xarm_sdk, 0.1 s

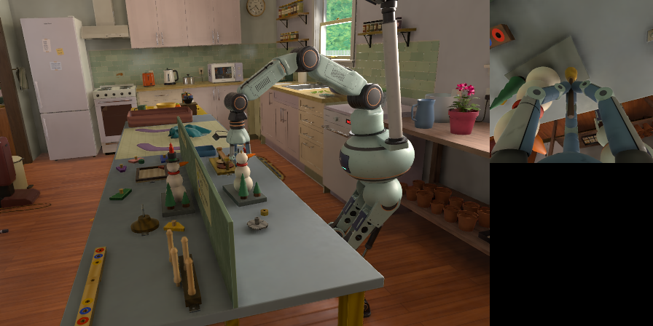R 562 270 112, 0 0 -100, -61 -79 0, 3, tips 0 -10 146, 8 4 147, -8 4 146. Base. Camera 531 1690 554, 1 -96 -30, -100 1 -5
arm.set_servo_cartesian([561.8, 269.6, 111.9, 179.8, 0.2, -37.5])
arm.set_gripper_position(16)
arm.move_thumb(0.0, -10.0, 146.3)
arm.move_index(7.8, 4.2, 146.5)
arm.move_middle(-8.0, 4.4, 146.4)
base.move(0.0, 0.0, 0.0)

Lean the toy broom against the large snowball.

arm.set_servo_cartesian([562.9, 270.1, 106.0, 180.1, 0.0, -37.5])
arm.set_gripper_position(0)
arm.move_thumb(0.0, -1.7, 142.1)
arm.move_index(-3.9, -2.3, 139.1)
arm.move_middle(3.0, -1.9, 139.5)
base.move(0.0, 0.1, 0.0)
